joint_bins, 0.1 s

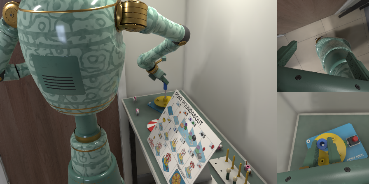R joints 63 35 -111 88 54 -91 -23, 468 -305 163, 43 -48 -77, -75 -67 0, 19. L joints -11 37 -37 130 46 -105 -104, 236 198 177, 21 -3 -98, -12 -99 0, 110. Torso joints 555. Base. Camera -1016 -500 866, 86 21 -46, 22 -98 -4

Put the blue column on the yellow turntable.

123 124 127 118 123 135 127 23 128 128 128 128 128 128 128 255 128 128 128 128
